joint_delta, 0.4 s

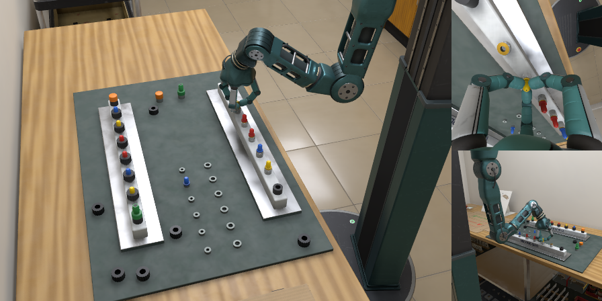R joints -1 0 125 -29 -95 -142, 399 -45 935, 0 0 -100, -68 74 0, 8, tips 0 -13 136, 11 6 136, -10 6 136. Torso joints 751. Base. Camera 468 1140 1804, -2 -75 -66, -100 3 0

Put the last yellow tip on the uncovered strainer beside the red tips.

R498503499492492510501t500499500i501500500m499500500 B500500500
